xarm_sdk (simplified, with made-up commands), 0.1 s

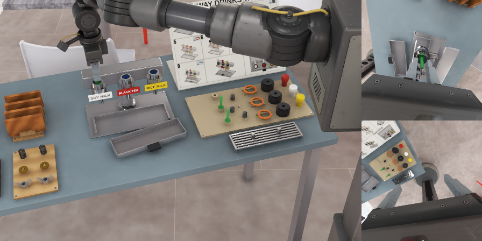R 457 -7 447, 0 0 -100, 0 -100 0, 110. L 397 755 211, 1 0 -100, 97 26 1, 22. Base. Camera -840 465 1131, 74 2 -67, 0 -100 -3
right.set_servo_cartesian([456.7, -6.9, 447.5, 180.0, 0.0, 0.0])
right.set_gripper_position(850)
left.set_servo_cartesian([397.1, 754.8, 210.9, 179.7, 0.0, 104.9])
left.set_gripper_position(166)
base.move(0.0, 0.0, 0.0)

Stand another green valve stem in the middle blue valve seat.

left.set_servo_cartesian([397.2, 755.1, 222.6, 179.6, 0.0, 104.9])
base.move(0.1, 0.0, 0.0)
